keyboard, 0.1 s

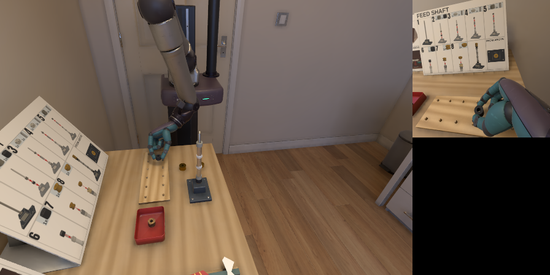R -162 483 615, 2 71 -71, -100 1 -2, 7, tips 15 30 124, 15 61 126, 7 44 69, -10 40 61, -21 40 55. Camera 533, 2 54 84, 100 -3 0

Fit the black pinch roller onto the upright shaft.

> d6 r21 s5 q2 x7
